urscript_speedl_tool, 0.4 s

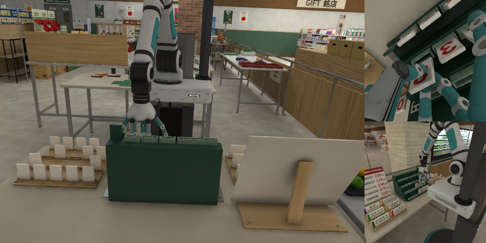R -133 408 913, 0 100 0, 0 0 -100, 6, tips 0 -11 146, 90 -29 145, 7 9 146, -6 9 146, -89 -29 145. Base. Camera 531, 1 34 94, 100 -4 0

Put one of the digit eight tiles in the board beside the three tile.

speedl(in_tool([-0.001, 0.000, 0.017, 0.00, 0.00, 0.00]), a=5)
rq_move(255)
set_thumb([0.000, 0.000, 0.000])
set_index([0.000, 0.000, 0.000])
set_middle([0.000, 0.000, 0.000])
set_ring([0.000, 0.000, 0.000])
set_little([0.000, 0.000, 0.000])
set_base([0.000, 0.000, 0.000])
